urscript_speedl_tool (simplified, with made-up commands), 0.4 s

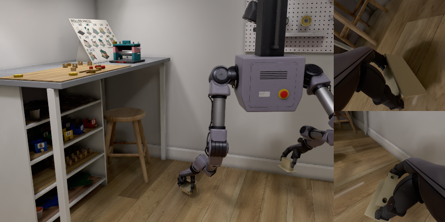R 679 741 1721, -40 91 -11, -21 3 98, 78, tips 15 0 125, 25 93 126, 5 93 125, -12 43 56, -28 40 51. L 106 933 1804, -15 98 -14, 66 0 -75, 80, tips 15 1 125, 25 -96 127, 5 -92 125, -12 -41 58, -27 -39 53. Base. Camera 998, 0 24 97, 100 1 0

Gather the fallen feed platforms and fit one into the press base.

right: speedl(in_tool([0.000, 0.000, 0.000, 0.00, 0.00, 0.00]), a=5)
right: rq_move(87)
right: set_thumb([-0.004, 0.000, 0.000])
right: set_index([0.002, 0.002, 0.001])
right: set_middle([0.000, 0.000, 0.000])
right: set_ring([0.000, 0.000, 0.000])
right: set_little([0.000, 0.000, 0.000])
left: speedl(in_tool([-0.042, 0.120, -0.111, -0.34, 0.32, 0.56]), a=5)
left: rq_move(81)
left: set_thumb([0.000, 0.000, 0.000])
left: set_index([0.000, 0.000, 0.000])
left: set_middle([0.000, 0.000, 0.000])
left: set_ring([0.000, -0.003, -0.003])
left: set_little([0.000, -0.002, -0.003])
set_base([0.000, 0.000, 0.000])
